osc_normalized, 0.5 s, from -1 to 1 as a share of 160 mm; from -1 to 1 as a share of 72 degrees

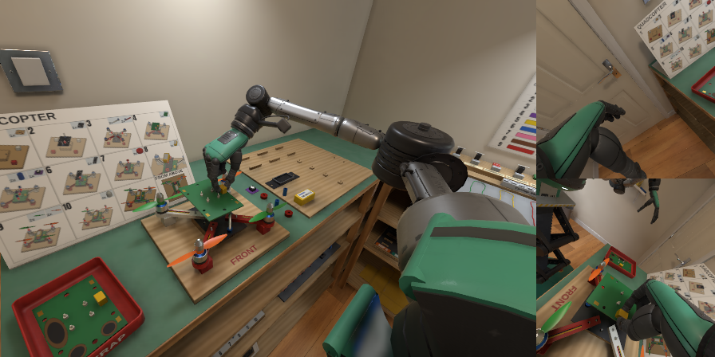R 498 -329 993, -1 8 -100, 4 100 7, 1, tips 15 36 124, 16 59 125, 7 45 63, -10 43 55, -22 42 51. L 432 286 1086, 1 0 -100, -100 1 -1, 96, tips 15 12 123, 21 -106 124, 4 -106 125, -13 -107 122, -28 -104 102. Base. Head -46 26. Camera 128 -66 1302, 56 -64 -52, -71 -70 10

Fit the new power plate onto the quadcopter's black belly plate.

[0.000, -0.074, -0.106, 0.000, 0.000, 0.000, 0.99, 0.000, 0.000, 0.000, 0.000, 0.000, 0.000, 0.000, 0.000, 0.000, 0.000, 0.000, 0.000, 0.000, 0.000, 0.000, 0.000, 0.000, 0.000, 0.000, 0.000, 0.000, -1.00, 0.000, 0.000, 0.000, 0.000, 0.000, 0.000, 0.000, 0.000, 0.000, 0.000, 0.000, 0.000, 0.000, 0.000, 0.000, 0.000, 0.000, 0.000, 0.000, 0.000]
